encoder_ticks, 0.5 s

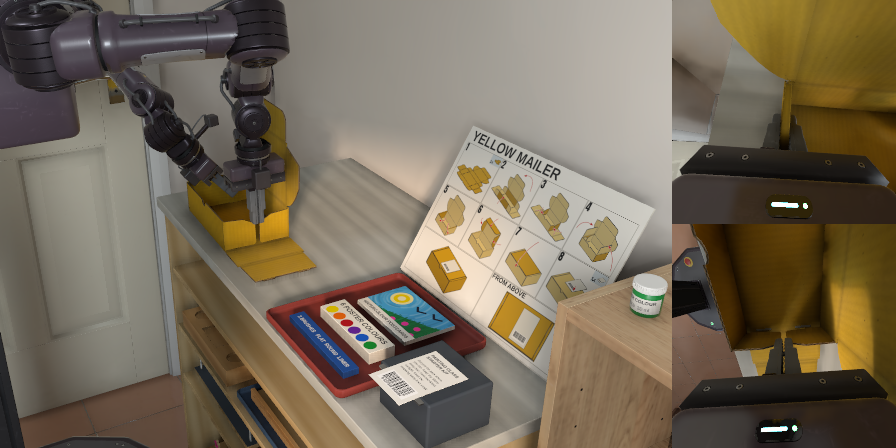R joints 94 21 -120 97 -61 0 76, 442 -81 65, 1 0 -100, 100 -2 1, 2. L joints 64 49 -109 113 -16 -59 115, 474 142 33, 66 -1 -76, -2 -100 0, 9. Torso joints 814. Base. Camera -124 -1415 748, 44 79 -44, 87 -49 0
3121,2292,681,3157,1357,2045,2915,2,2773,2605,808,3333,1868,1376,3356,9,814,0,0,2048

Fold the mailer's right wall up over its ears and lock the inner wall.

3121,2294,681,3158,1354,2050,2914,7,2765,2590,800,3313,1880,1384,3355,8,812,0,0,2048
